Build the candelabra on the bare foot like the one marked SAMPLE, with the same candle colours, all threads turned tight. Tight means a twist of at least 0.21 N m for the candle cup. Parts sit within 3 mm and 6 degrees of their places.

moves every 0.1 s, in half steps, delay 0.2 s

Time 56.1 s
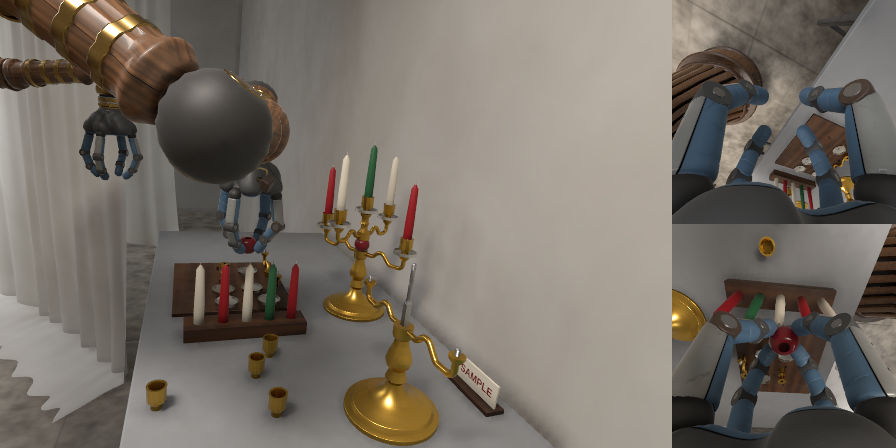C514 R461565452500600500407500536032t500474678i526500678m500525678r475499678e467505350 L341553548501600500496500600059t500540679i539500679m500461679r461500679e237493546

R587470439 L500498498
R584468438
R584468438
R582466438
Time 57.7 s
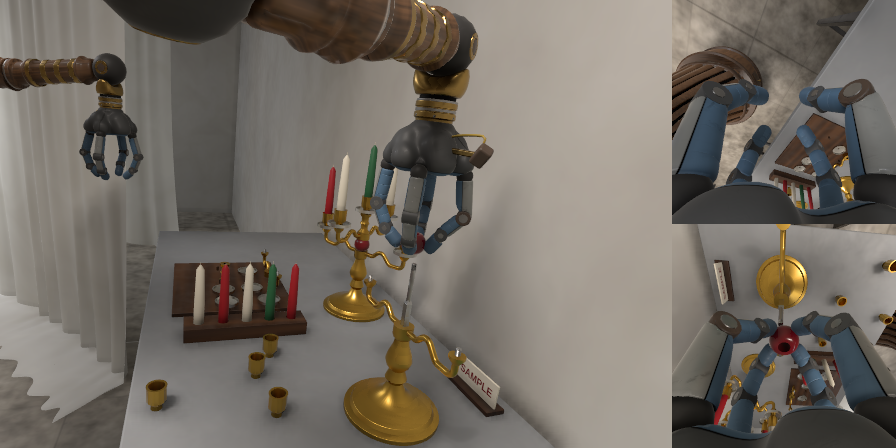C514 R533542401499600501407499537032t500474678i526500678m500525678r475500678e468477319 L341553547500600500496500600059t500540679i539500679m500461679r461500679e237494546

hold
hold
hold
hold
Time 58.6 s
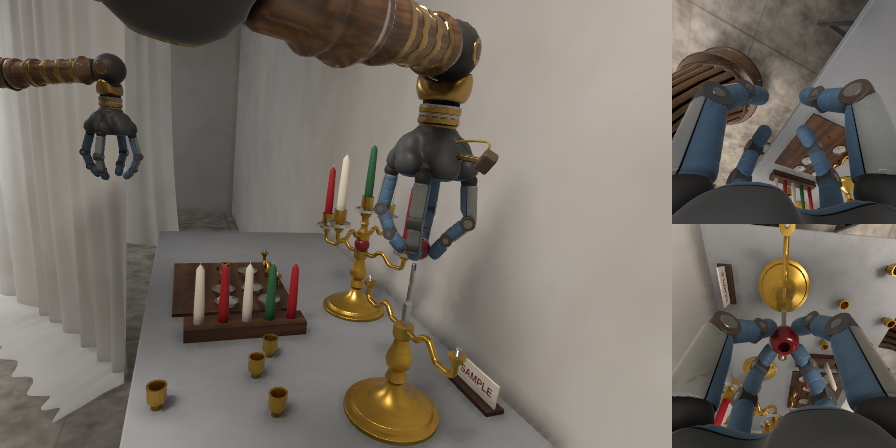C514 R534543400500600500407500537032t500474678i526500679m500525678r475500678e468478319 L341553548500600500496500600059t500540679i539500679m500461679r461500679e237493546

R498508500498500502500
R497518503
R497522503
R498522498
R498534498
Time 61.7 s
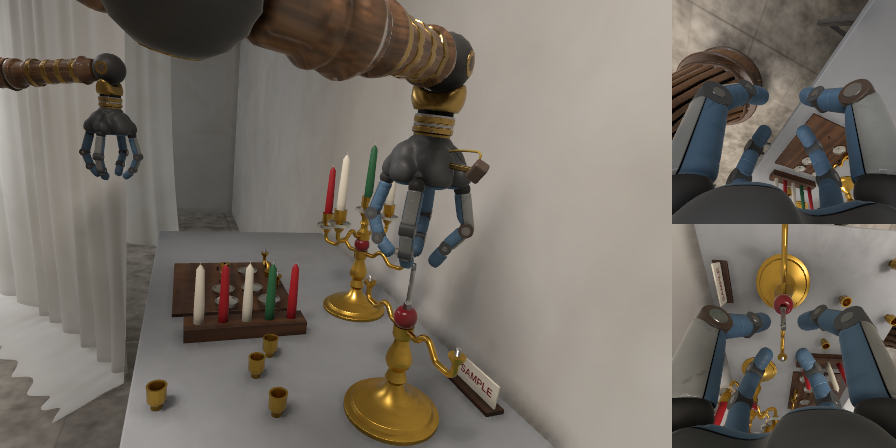C514 R532546404499600500407499538054t500464679i537500678m500537678r464500679e469479321 L341553547500600500496500600059t500540679i539500679m500461679r461500679e237493546

R433530577500504500500e509524541
R431532575500504500500e510524543
R433532573500504500500e508526545
R431532573500504502500
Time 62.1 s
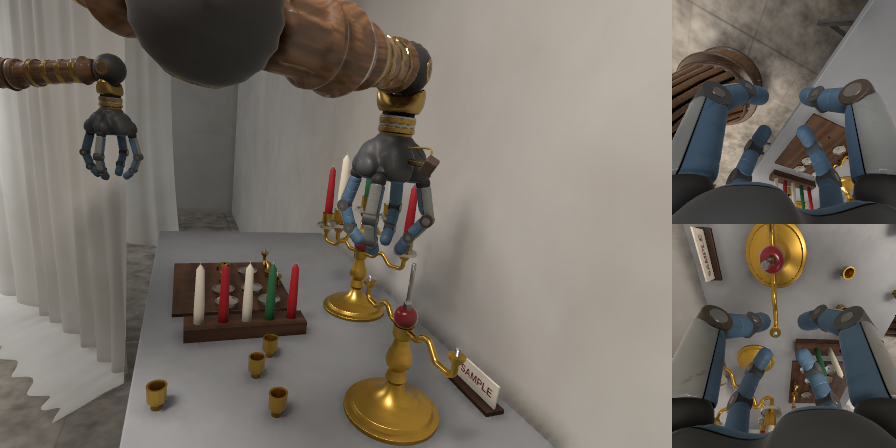C514 R520549421499600500409500541054t500463679i537500678m500537678r463500679e471483329 L341553548500600500496500600059t500540679i539500679m500461679r461500679e237493546

R430532571500504502500
R430532571502504500500
R430532569502504500500
R427534568500504500500e500528555
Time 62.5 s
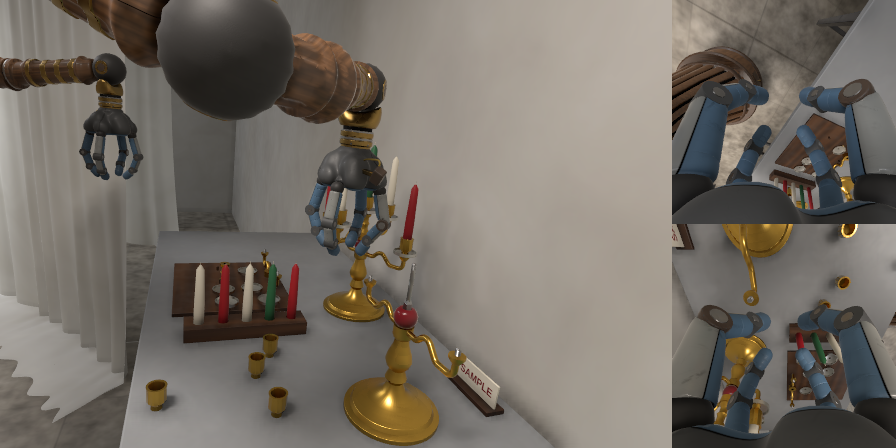C514 R505556437499600499410499544054t500463679i537500678m500537678r463500679e472490339 L341553548500600500496500600059t500540679i539500679m500461679r461500679e237493546

R430534569500504500500e502524561
R435534572502504500500e499528566
R446536580502504500500e499526576
R458536586500506500500e499520586
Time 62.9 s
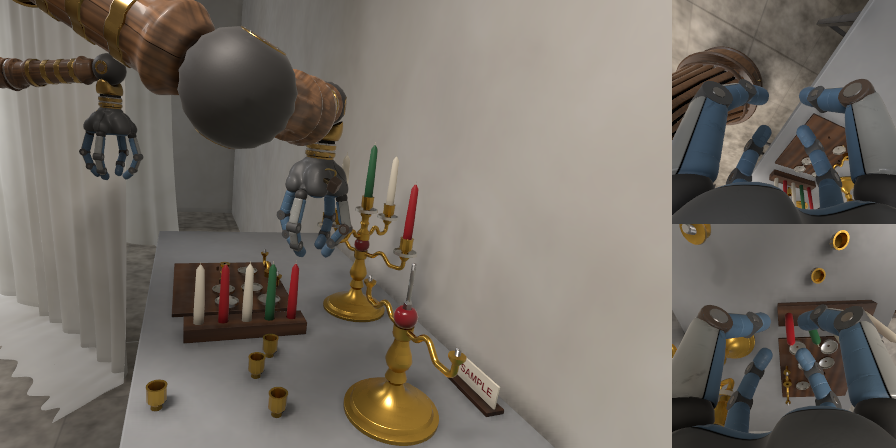C514 R490564453499600499412500547054t500463679i537500679m500537678r463500679e472496351 L341553548500600500496500600059t500540679i539500679m500461679r461500679e237493546

R467536590
R474534592502504500500
R474536592502506500500
R472536591
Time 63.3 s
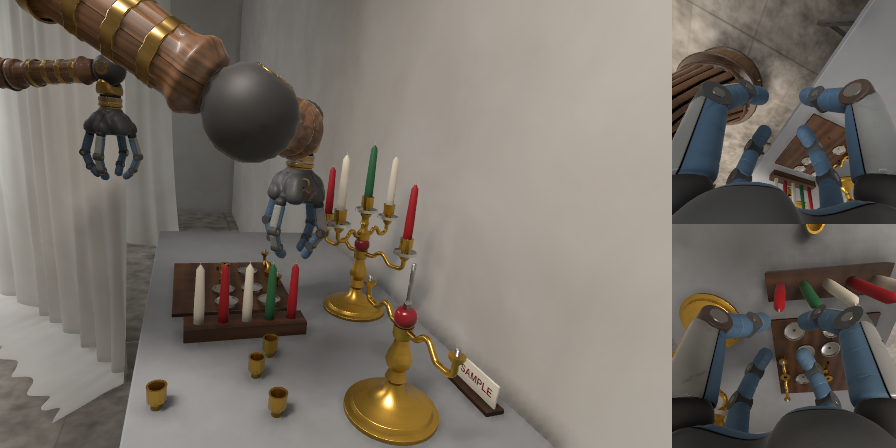C514 R480573473499600499414500550054t500463679i537500679m500537678r463500679e472501369 L341553548500600500496500600059t500540679i539500679m500461679r461500679e237493546

R472536591503504497500
R472534591503506497500e478502593
R470534591e475498596
R470534591502504500500e467498598
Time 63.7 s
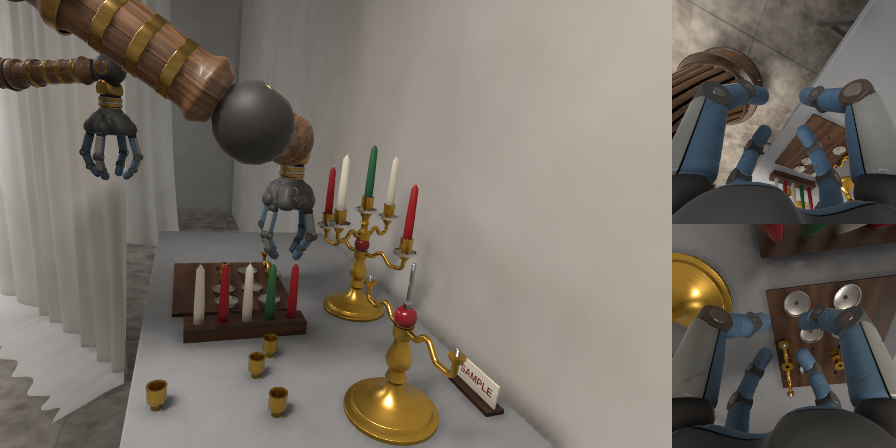C514 R474581494499600499416500554054t500463679i537500679m500537678r463500679e468504390 L341553548500600500496500600059t500540679i539500679m500461679r461500679e237493546

R470536591502506500500e461498599
R472536591503504497500
R475538586503504497500
R477542579503504497500
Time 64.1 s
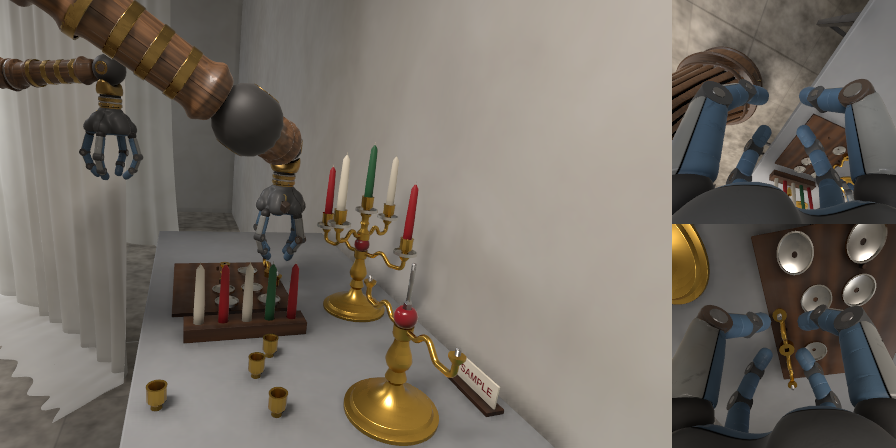C514 R467590515499600499418500557054t500463679i537500679m500537678r463500679e462503412 L341553548500600500496500600059t500540679i539500679m500461679r461500679e237493546

R484542555503504497500
R492536527
R500520508
hold
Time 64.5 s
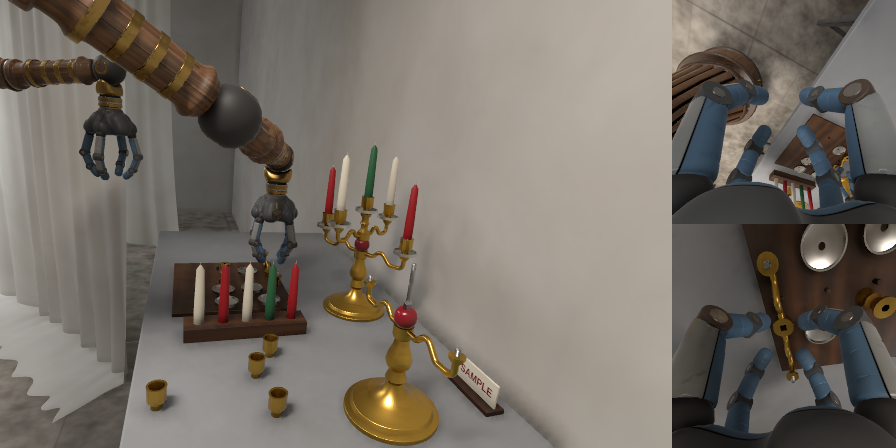C514 R462599532500600499420501559054t500463679i537500678m500537678r463500679e450503432 L341553548500600500496500600059t500540679i539500679m500461679r461500679e237493546

hold
hold
hold
hold
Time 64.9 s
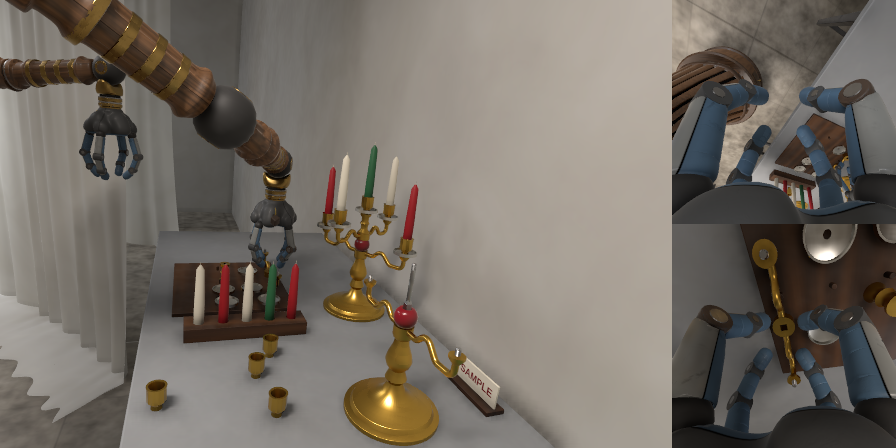C514 R462602534500600500420500560054t500463679i537500678m500537678r463500679e448504433 L341553548500600500496500600059t500540679i539500679m500461679r461500679e237494546

R501498496
R503498495
hold
hold
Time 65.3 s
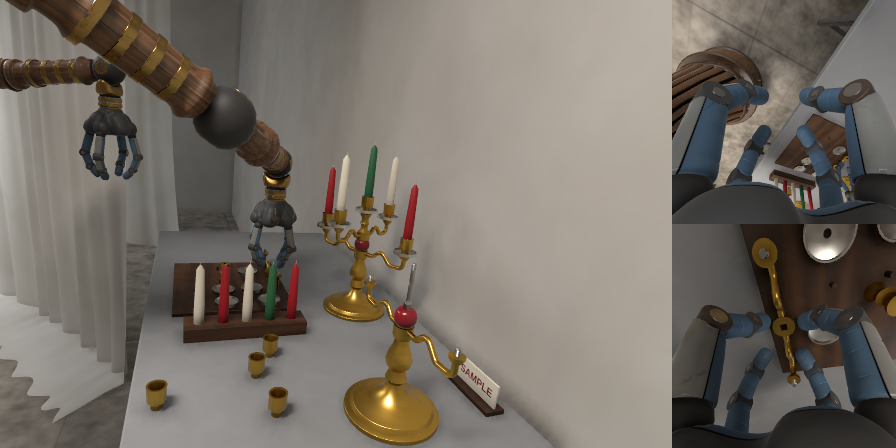C514 R462602534501600500420500560054t500463679i537500678m500537678r463500679e448504433 L341553548501600500496500600059t500540679i539500679m500461679r461500679e237494546

hold
R499514496t500501500
R499532494t500505498i494500498m500494498r506500498
R499538494t500502500i499500500m500499500r502500500
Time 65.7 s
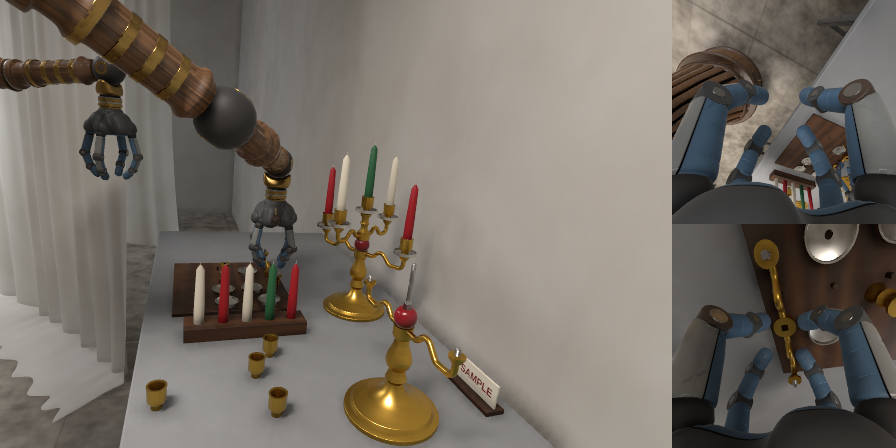C514 R462603534501600500420500560054t500463679i537500678m500537678r463500679e448504433 L341553548501600500496500600059t500540679i539500679m500461679r461500679e237494546

R499530496t500503499i497500499m500497499r504500499
R499516496t500507497i490500496m500490496r510500496
R499504496t500499500i501500500m500501500r499500500
Rt500503499i496500499m500496499r504500499
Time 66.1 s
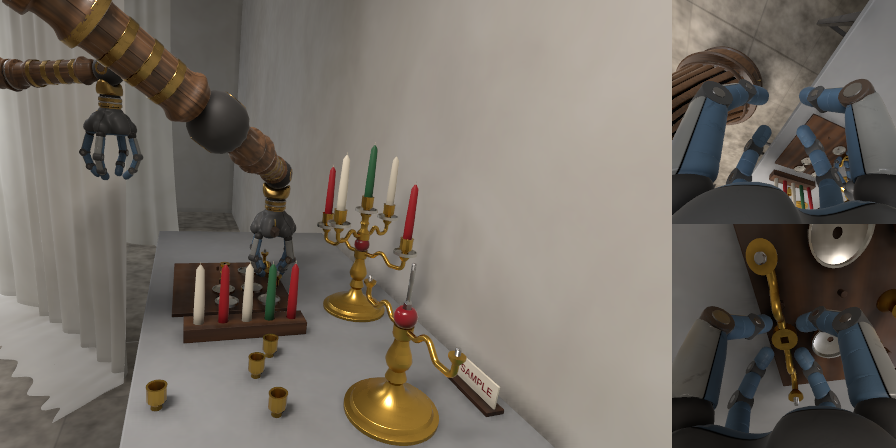C514 R462610533500600500420500560047t500467678i534500678m500534677r467500678e445506435 L341553548501600500496500600059t500540679i539500679m500461679r461500679e237494546

Rt500496502i504500503m500505503r495500503
R499498496t500500501i499500500m500500501r501500500
Rt500501502i500500502m500500502r500500502
Rt500503501i498500501m500498501r502500501
Rt500504500i498500501m500497501r503500501
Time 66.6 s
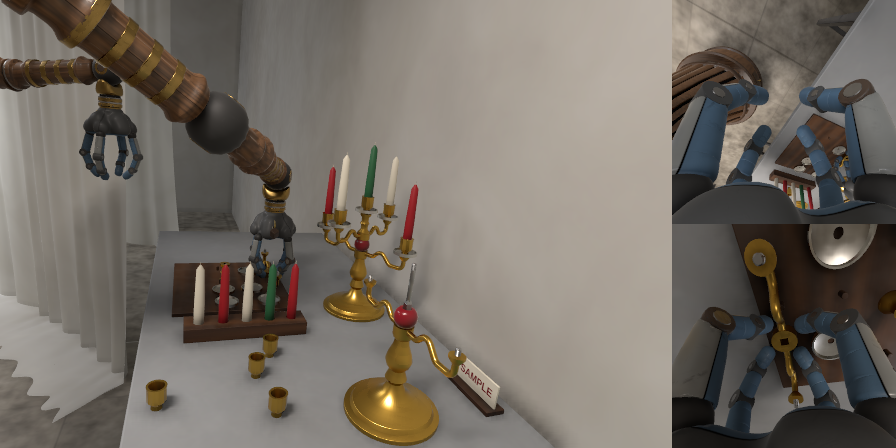C514 R462611533501600500420500560044t500468678i531500677m500532678r469500678e445507435 L341553548501600500496500600059t500540679i539500679m500461679r461500679e237494546

R500498498500498502500t500505500i496500500m500496500r505500500
Rt500505500i496500500m500495500r505500500
Rt500505500i496500500m500495500r505500500
R499496496t500505500i496500500m500495500r505500500
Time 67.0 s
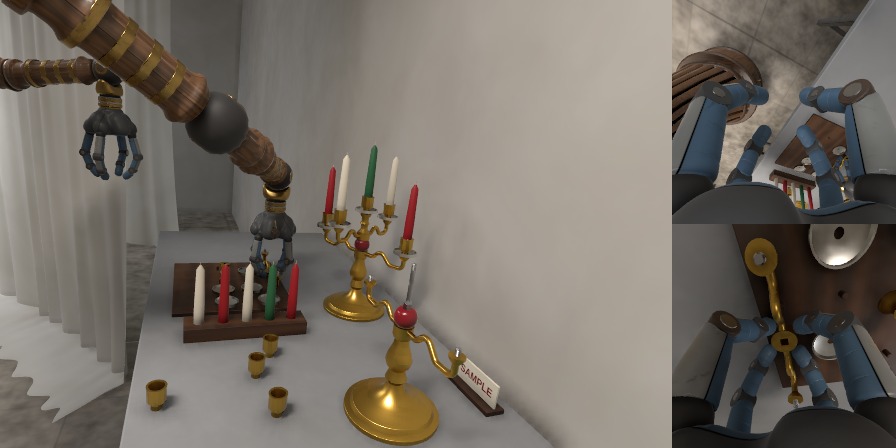C514 R462611533500600500419500559035t500474679i528500679m500528679r473500679e444507435 L341553548501600500496500600059t500540679i539500679m500461679r461500679e237494546

Rt500500499i495500500m499500500r501500500
R499498496t500504498i496500498m499495497r505500497
R499498496500502500500t500511495i487500493m500484492r515500492
Rt500517491i478500487m500476487r524500486
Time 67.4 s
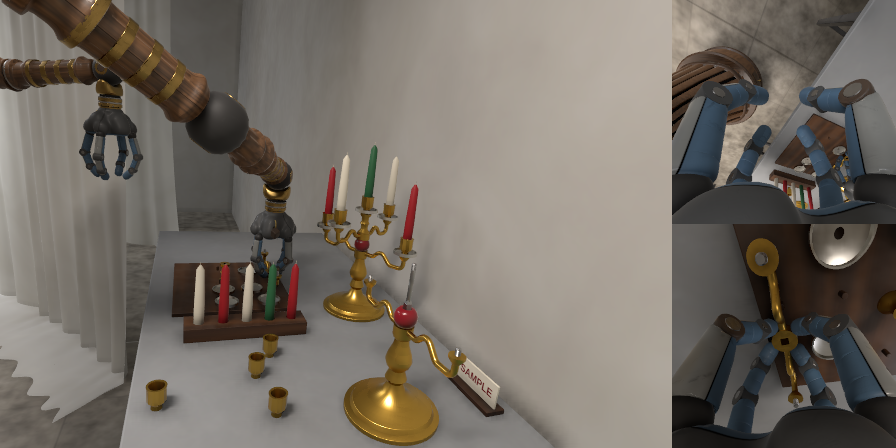C514 R462611533500600500419500559032t500476679i525500679m500526680r475500680e445507435 L341553548501600500496500600059t500540679i539500679m500461679r461500679e237494546

R500494498t500518490i476500486m500473485r527500485
R499476496r526500485e507486505
R501454494500502500500
R506438480500508500500i476500486
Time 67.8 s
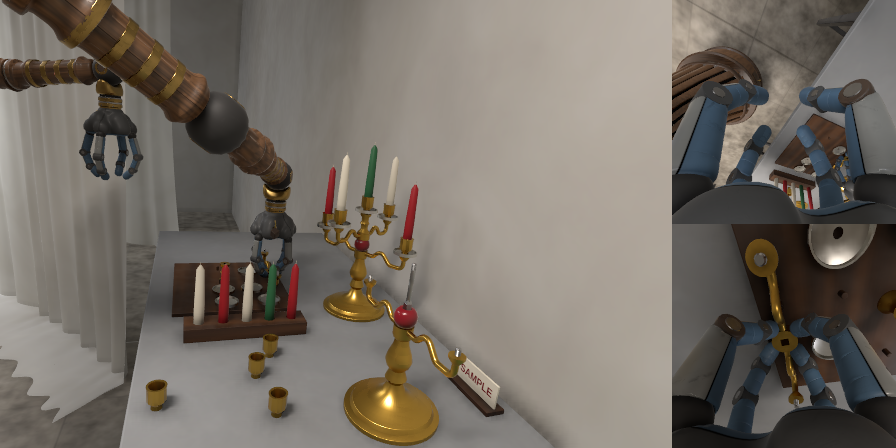C514 R462610533500600500420500560027t500478678i524500678m500525678r477500678e444507435 L341553548501600500496500600059t500540679i539500679m500461679r461500679e237494546

R508428461500516500500
R514428437500524500500
R519438420500528500500e549504419
R521444411500528502500e544504414
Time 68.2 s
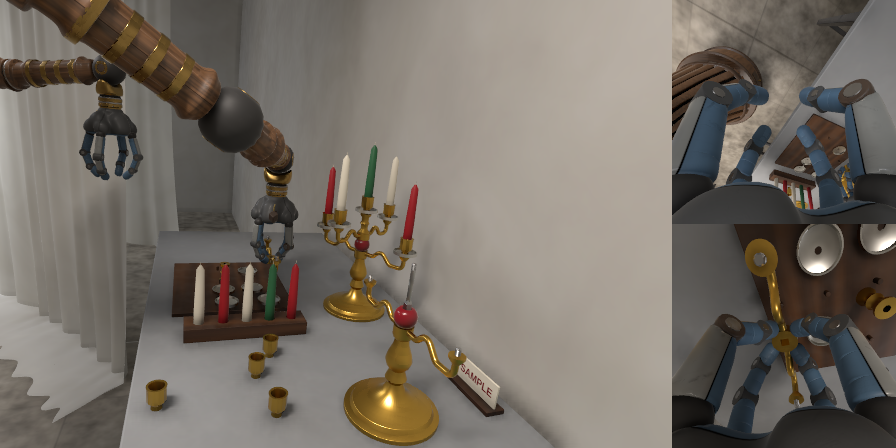C514 R463597528501600500425500566027t500478678i524500678m501525678r477500678e452504427 L341553548501600500496500600059t500540679i539500679m500461679r461500679e237493546

R520446409498526502500e536506416
R520448407498526502500e528508418
R517450406498526502500e520510417
R517450406498526502500e517508420
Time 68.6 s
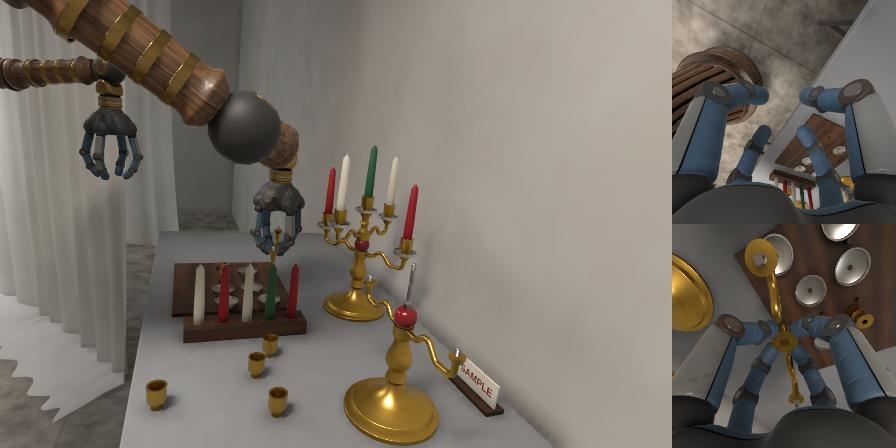C514 R468585509501600501441500581027t500478678i524500678m501525678r477500678e463506406 L341553548501600500496500600059t500540679i539500679m500461679r461500679e237493546

R519452405496526501500e513506421
R523456402496526501500e509506422
R525460402498526502500e504506419
R531472401498526502500e498510418
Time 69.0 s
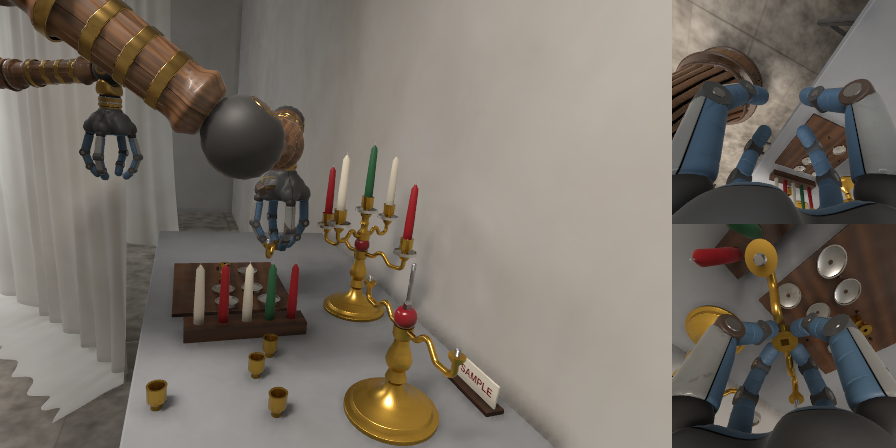C514 R472574488501600501458500591027t500478678i524500678m501525678r477500678e466509385 L341553548501600500496500600059t500540679i539500679m500461679r461500679e237494546

R537482401498526502500e492510422
R541490402498526502500e488510423
R546494403498528500500e487508425
R550492406498528500500e487504433
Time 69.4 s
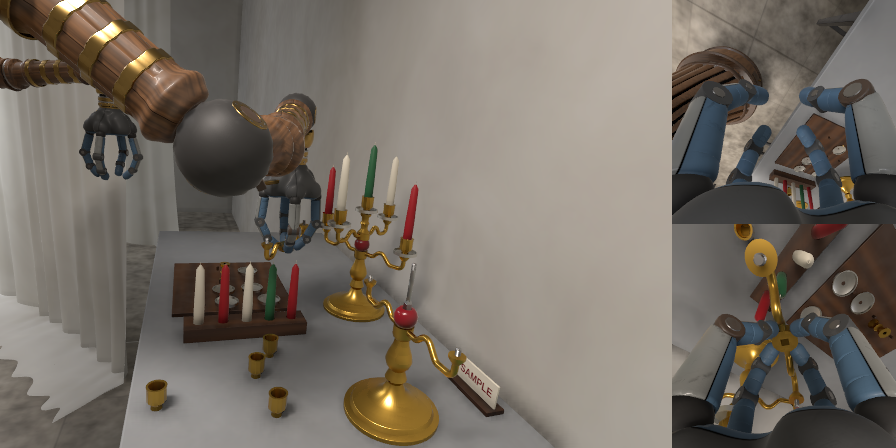C514 R479569467500600501477499597027t500478678i524500678m501525678r477500678e465511366 L341553548501600500496500600059t500540679i539500679m500461679r461500679e237493546

R556486413498526500500e492492440
R564476422498526500500e514462444
R570466431498526500500e520452452
R573460434500524500500e514462464
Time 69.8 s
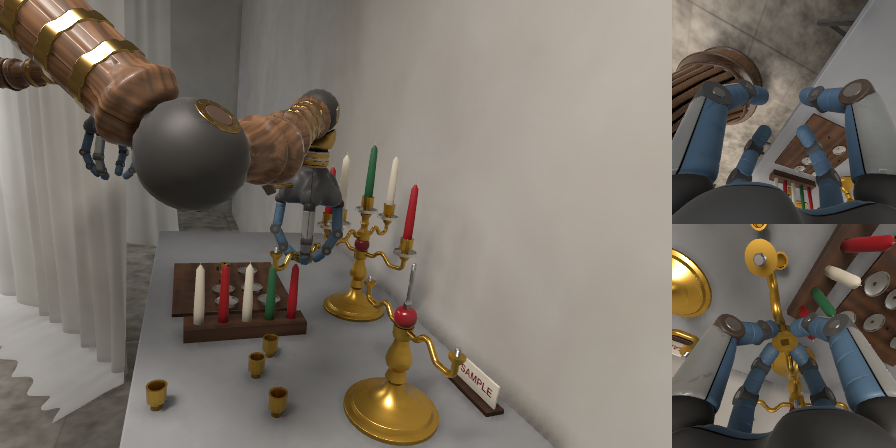C514 R491567447500600501498499600027t500478678i524500678m501525678r477500678e462512349 L341553548501600500496500600059t500540679i539500679m500461679r461500679e237493546

R569458435500524500500e507474470
R569456435498526500500e510470471
R569454435498526498500e519444465
R567454433500524498500e519440465
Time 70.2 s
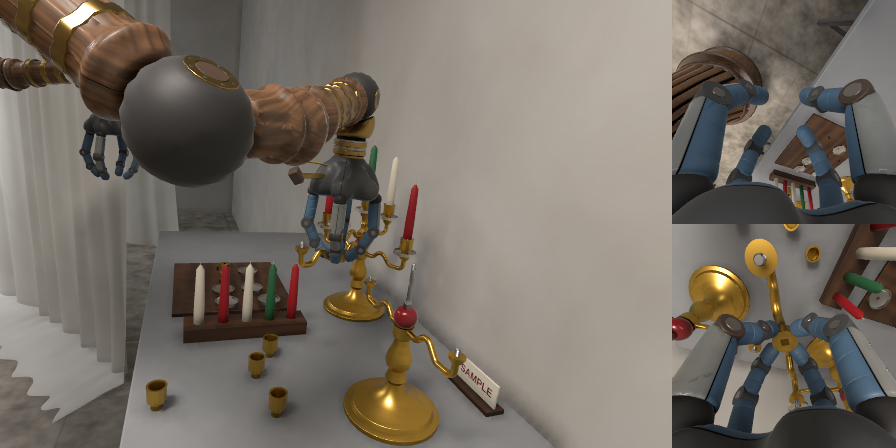C514 R507559432500600500517500598027t500478678i524500678m501525678r477500678e464504338 L341553548500600500496500600059t500540679i539500679m500461679r461500679e237494546

R564454432500524500500e510458471
R562454428500526500500e504470474
R558452429500528498500e500474473
R549458429500528498500i476501486m499474485r525498485e500472473
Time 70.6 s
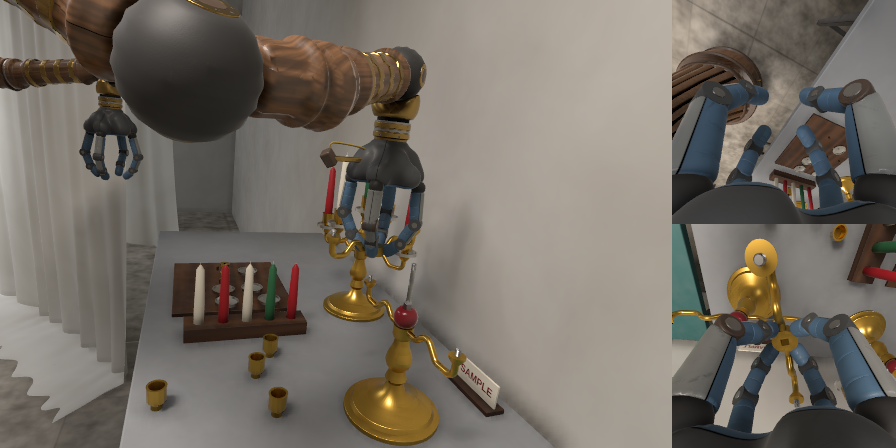C514 R522549417500600500536500593027t500478678i524500678m501525678r477500678e467494330 L341553548500600500496500600059t500540679i539500679m500461679r461500679e237493546

R540470433500526500500e503456469
R526492451500520500500e502466475
R512508471500512498500e500490490
R501510487500506498500
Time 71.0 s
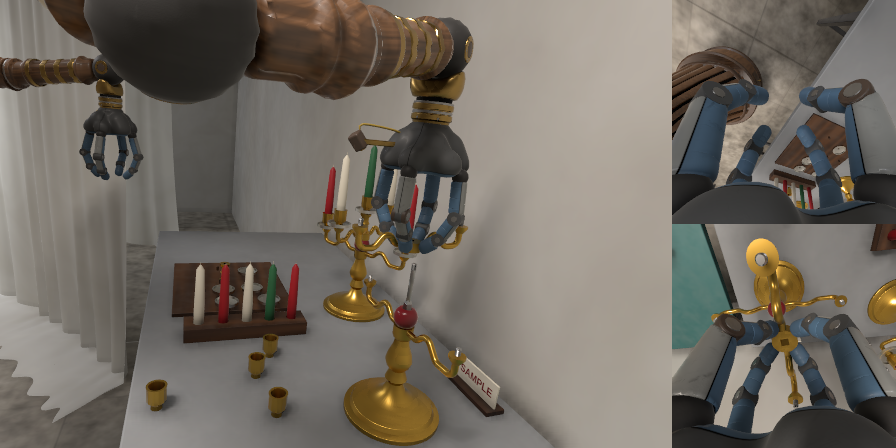C514 R533542402500600500555500584027t500478678i524500678m500524678r477500678e467487323 L341553547500600500496500600059t500540679i539500679m500461679r461500679e237493546

hold
hold
hold
hold
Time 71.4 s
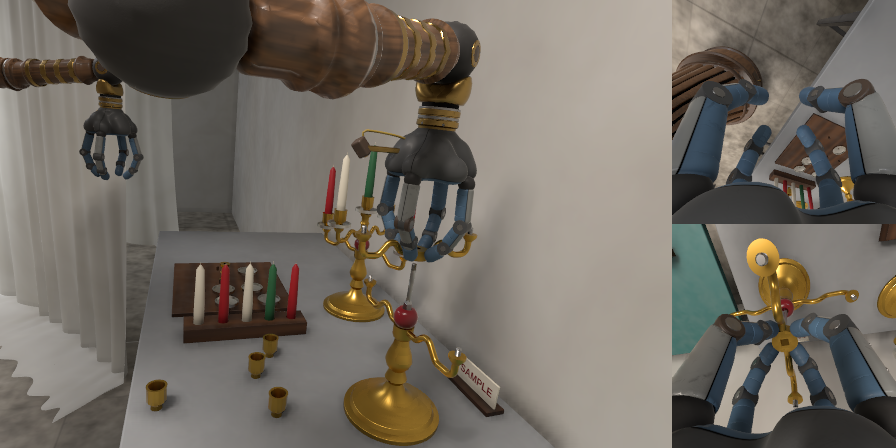C514 R534544400500600500558500582027t500478678i524500678m500524678r477500678e466486321 L341553548500600500496500600059t500540679i539500679m500461679r461500679e237493546

hold
hold
R496496501
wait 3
R498500498500498500500
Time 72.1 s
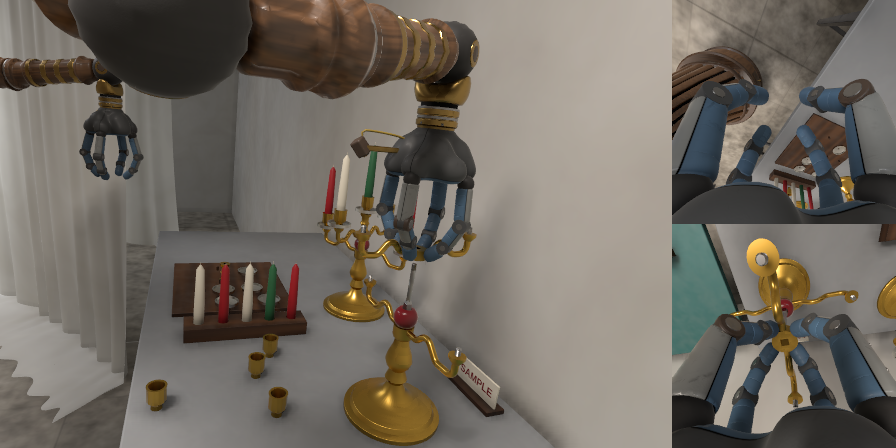C514 R533544400500600500558500582027t500478678i524500678m500524678r477500678e466486321 L341553548500600500496500600059t500540679i539500679m500461679r461500679e237493546

R498504498500494500500i476500486r526500485
R498508500500494500500
R498510500500494500500
R498512498
R498510498
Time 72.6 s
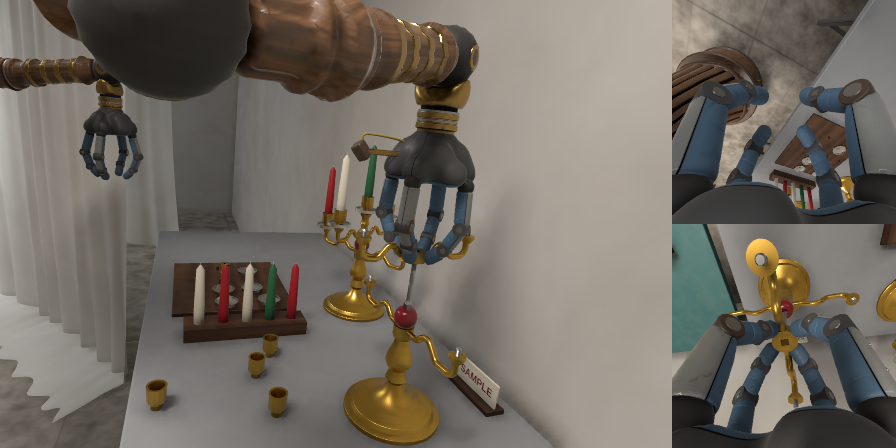C514 R534546400500600500555500583027t500478678i524500678m500525678r477500678e466486321 L341553548500600500496500600059t500540679i539500679m500461679r461500679e237493546

R496504499
hold
R498496500
hold
